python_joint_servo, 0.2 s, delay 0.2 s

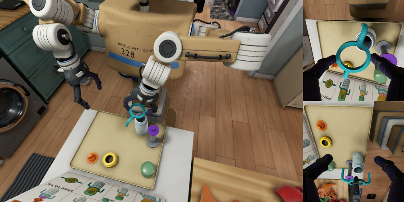R joints 142 15 -118 100 -55 46 2, 377 -110 260, 0 18 -98, -100 2 0, 80, tips 0 -49 146, 0 48 147. L joints 118 18 -94 104 -70 25 97, 363 58 202, 0 -30 -96, -7 95 -29, 62, tips 0 39 146, 0 -39 147. Torso joints 445. Base. Camera 687 187 722, -59 -13 -80, -23 97 1
right.servo_j([2.483, 0.268, -2.057, 1.740, -0.964, 0.797, 0.035])
right.gripper.move(0.080)
right.move_thumb(0.000, -0.049, 0.146)
right.move_index(0.000, 0.048, 0.147)
left.servo_j([2.063, 0.313, -1.632, 1.813, -1.215, 0.441, 1.698])
left.gripper.move(0.062)
left.move_thumb(0.000, 0.039, 0.146)
left.move_index(0.000, -0.039, 0.147)
torso.move(0.445)
base.move(0.000, 0.000, 0.000)

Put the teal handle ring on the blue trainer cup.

right.servo_j([2.535, 0.108, -2.111, 1.675, -1.043, 0.868, -0.016])
right.gripper.move(0.081)
left.servo_j([2.197, 0.052, -1.830, 1.705, -1.229, 0.548, 1.842])
left.gripper.move(0.047)
left.move_thumb(0.000, 0.033, 0.145)
left.move_index(0.000, -0.031, 0.146)
